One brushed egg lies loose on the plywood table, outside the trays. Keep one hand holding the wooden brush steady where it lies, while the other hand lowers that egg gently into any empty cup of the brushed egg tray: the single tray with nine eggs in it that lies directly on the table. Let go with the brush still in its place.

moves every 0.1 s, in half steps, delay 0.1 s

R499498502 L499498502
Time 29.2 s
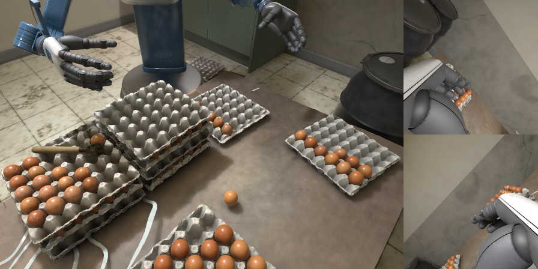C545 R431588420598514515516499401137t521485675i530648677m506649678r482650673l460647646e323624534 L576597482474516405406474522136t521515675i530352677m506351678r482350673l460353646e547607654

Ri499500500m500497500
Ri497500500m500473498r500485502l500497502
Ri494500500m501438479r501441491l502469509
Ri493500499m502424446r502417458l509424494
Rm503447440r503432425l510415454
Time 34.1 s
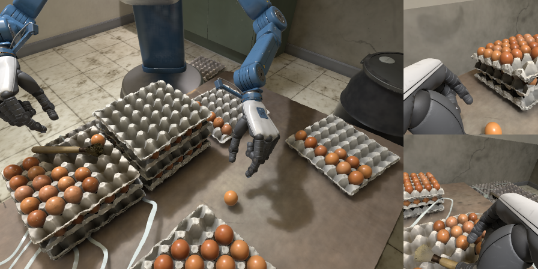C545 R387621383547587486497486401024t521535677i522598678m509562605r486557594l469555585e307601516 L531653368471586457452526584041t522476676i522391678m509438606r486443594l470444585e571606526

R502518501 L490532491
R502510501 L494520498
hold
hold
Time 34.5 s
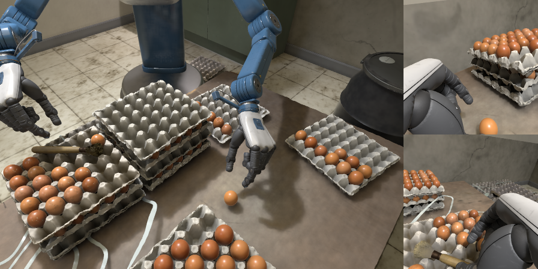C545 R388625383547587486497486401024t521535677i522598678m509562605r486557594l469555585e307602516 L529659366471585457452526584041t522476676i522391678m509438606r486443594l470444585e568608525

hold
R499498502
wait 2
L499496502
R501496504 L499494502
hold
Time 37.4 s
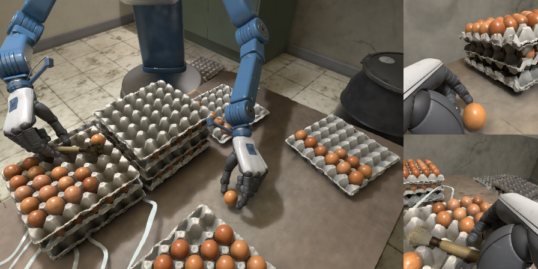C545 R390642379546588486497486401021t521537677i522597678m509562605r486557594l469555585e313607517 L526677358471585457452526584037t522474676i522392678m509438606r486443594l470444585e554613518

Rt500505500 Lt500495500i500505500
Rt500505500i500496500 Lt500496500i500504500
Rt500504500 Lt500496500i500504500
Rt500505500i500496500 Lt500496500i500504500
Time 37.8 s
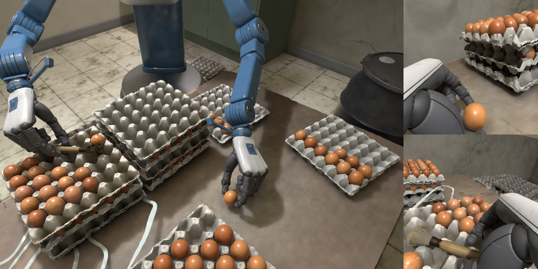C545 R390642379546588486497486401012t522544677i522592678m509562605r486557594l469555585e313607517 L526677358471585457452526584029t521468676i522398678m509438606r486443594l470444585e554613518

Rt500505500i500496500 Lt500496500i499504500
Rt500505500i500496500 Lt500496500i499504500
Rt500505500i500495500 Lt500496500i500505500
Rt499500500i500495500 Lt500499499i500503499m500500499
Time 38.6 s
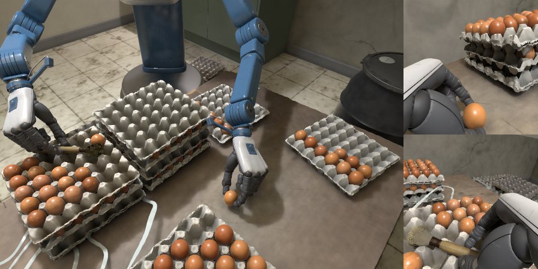C545 R390642379546588486497486401004t522549677i522585678m509562605r486557593l470555585e313607517 L526677358471585457452526584023t521465676i522402678m509438601r486443590l470444581e554613518

Ri501492497r500500496 Lm500500496r500500496
Rt501511497i501491497m500500495r500500496l501501496 L499494502m500500496r500499496l501499497
Rt501511497m500500496r500500496l501501496 L503480503500496500500m500500496r500499496l500499497
Rt501512497m500500496r500500496 L508462507500490500500m500500496r499499496l500499497
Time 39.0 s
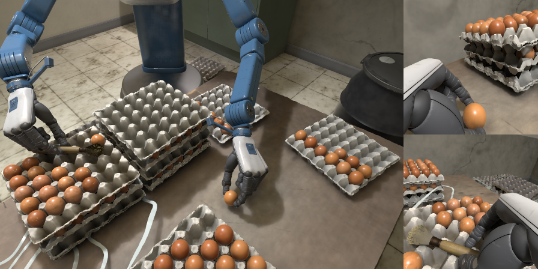C545 R390642379546588486497486401003t522550677i522585678m509562599r486557588l470557579e313607517 L526676359471585456451526583023t521464676i522402678m509438595r487442585l470443577e555613518

Rm500500496r500501496l500501497 L520448515499484502500m500500496r499499496l500499497
Rm500500496r499501496l500501497 L534442524499480502500m500499496r499499497l500499497e514506521
Rm500500496r499501496l500501497e511506497 L556440535502474501500e522506530
Rm500500496r499501496l500501497 L570440544502468501500m500498498r500498498l500499498e522508535
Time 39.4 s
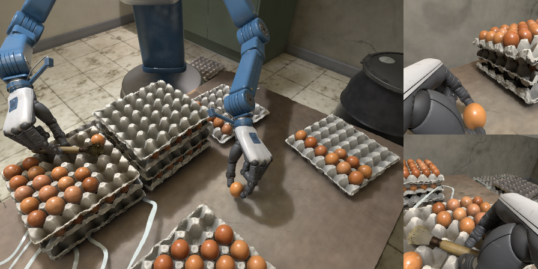C545 R390642379546587486497486401003t521550677i522585678m509562594r486558583l470558575e313607517 L533666363477585453440526576023t521464676i522402678m509437590r486442581l469441573e558614524

Rm500500496l500501497 L580446552501464503500e517512537
L586452552499462502500e514510534
Rm500502498r500502499 L590460553502460501500r499498499e510510528
L590466553502458501500e505510523
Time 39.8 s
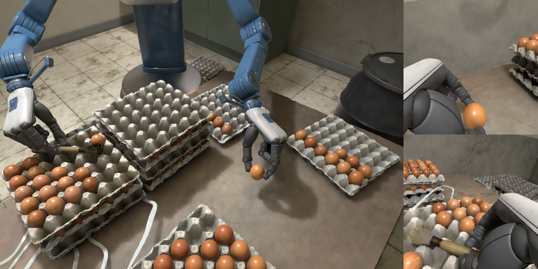C545 R390642379546587486497486401003t522550677i522585678m509563590r486559580l469559572e313608517 L550656373488585448422525558024t521464676i522402678m509436589r486440579l469441572e562617532

L587472554502458501500e502510520
L588474552502458501500e499508515
L588478552502458501500e497506509
L588480552502458501500e494504504
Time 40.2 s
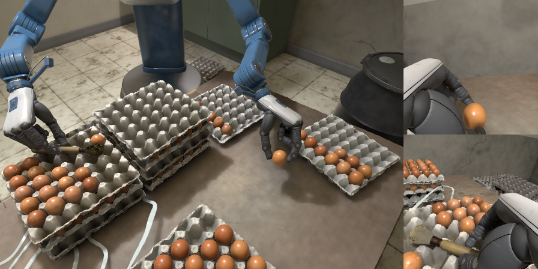C545 R390642379546588486497486401003t521550677i522585678m509564589r486560580l469559572e313608517 L569651383502585447409523534024t521464676i522402678m509436589r485439579l469441572e563619537

L586484552502458501500e494504500
L586488552502458501500e493504496
L589492550502458501500e494502494
L591492551502458501500e495498490
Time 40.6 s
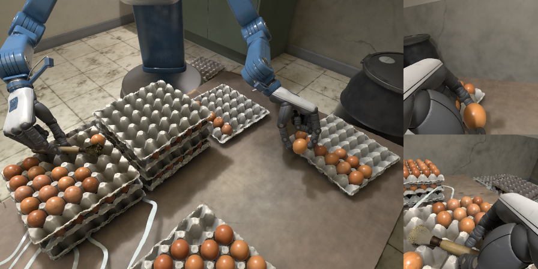C545 R390642379546588486497486401003t522550677i522585678m509564589r486560580l469559572e313608517 L587649394515585449403522507024t521464676i522402678m509436589r485439579l469441572e563619539

L592494554504458501500e496498488
L592496554504458501500e495496484
L594500554502458501500e497494482
L598504554502458501500e498492480
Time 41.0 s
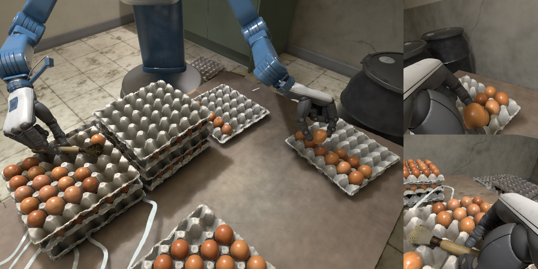C545 R390642379546588486497486401003t522550677i522585678m509564589r486560580l469559572e313608517 L606649404527586456404520480024t521464676i522402678m509436589r485439579l469441572e563619538

L598510555502458501500e500490481
L598512555502460501500e502488480
L594518554502464501500e504488480
L591522551502468501500e506488481
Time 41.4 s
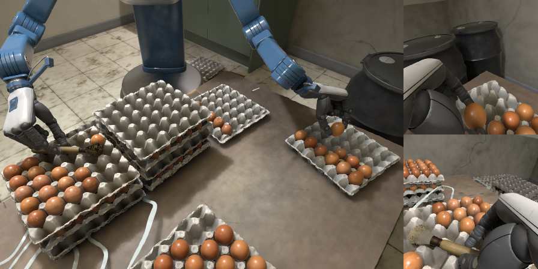C545 R390642379546588486497486401003t521550677i522585678m509564589r486560580l469559572e313608517 L625652416536586465412519456024t521464676i522402678m509436589r485439579l469441572e565617536

L580528545502478501500
L568532542503488499500
L554534535
L538534525501498498500
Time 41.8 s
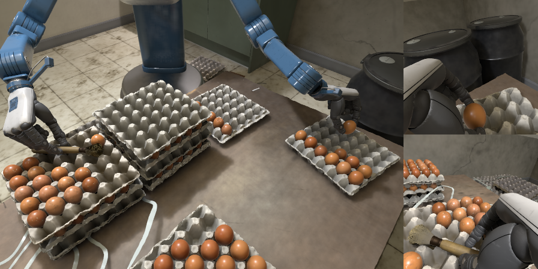C545 R390642379546588486497486401003t521550677i522585678m509564589r486560580l469559572e313608517 L640658424539587470417519447024t521464676i522402678m509436589r485439579l469441572e567616538

L521532513
L508526507
L501514503
hold
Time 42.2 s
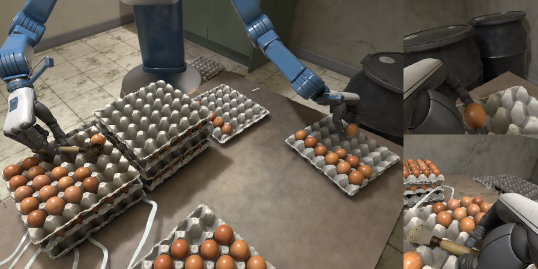C545 R390642379546588486497486401003t521550677i522585678m509564589r486560580l469559572e313608517 L643664425539587470417519447024t521464676i522402678m509436589r485439579l469441572e567617539

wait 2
Lt502490498
hold
L497494501
hold
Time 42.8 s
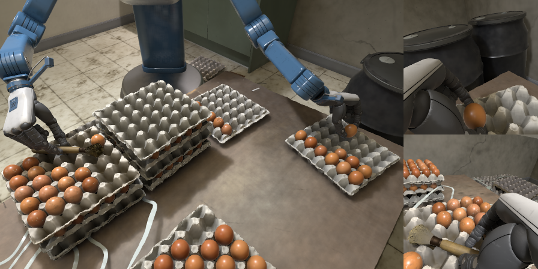C545 R390642379546588486497486401003t521550677i522585678m509564589r486560580l469559572e313608517 L643664426539587470417519447024t522464676i522402678m509436589r485439579l469441572e567617538

hold
hold
L497498501
L497502503
L495506503
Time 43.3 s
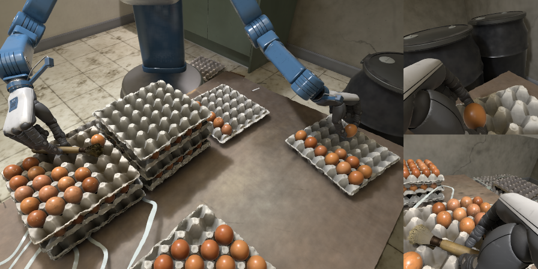C545 R390642379546588486497486401003t522550677i522585678m509564589r486560580l469559572e313608517 L643665426539587470417519447024t522464676i522402678m509436589r485439579l469441572e566617539

L495508503
L493506502
L495506503
L496506501
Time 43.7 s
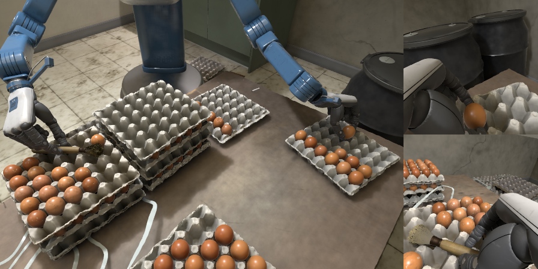C545 R390642379546588486497486401003t521550677i522585678m509564589r486560580l469559572e313608517 L642667426539587470417519447024t522464676i522402678m509436589r485439579l469441572e566618539

L497508501
L497506501
L499506502
L499506502
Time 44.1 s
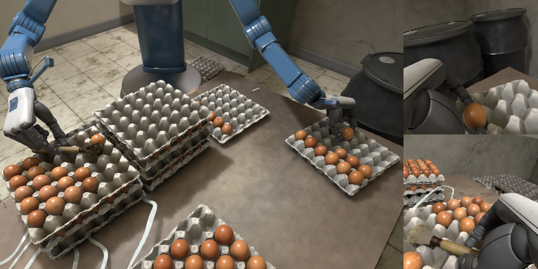C545 R390642379546588486497486401003t521550677i522585678m509564589r486560580l469559572e313608517 L641669426540587470417519447024t522464676i522402678m509436589r485439579l469441572e565618539

L499506502
L497506501
L497504501
L497504501
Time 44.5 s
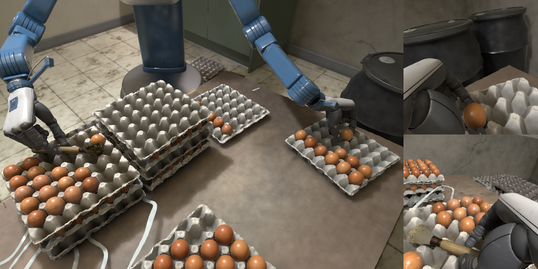C545 R390642379546588486497486401003t522550677i522585678m509564589r486560580l469559572e313608517 L641671426539587470417519447024t522464676i522402678m509436589r485439579l469441572e564618538

L499502502
L499504502
L499502502e502494494
L497502501
